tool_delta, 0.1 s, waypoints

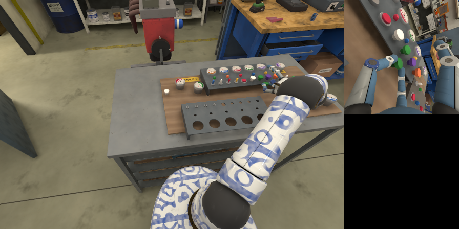R 509 588 660, -22 46 86, 78 -44 44, 68, tips 0 -19 147, 71 41 146, -23 12 149. Base. Camera 1542, 0 80 60, 100 0 0

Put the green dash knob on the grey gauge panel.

R502501498500500500485t500505498i500500500m506494497 B500500500
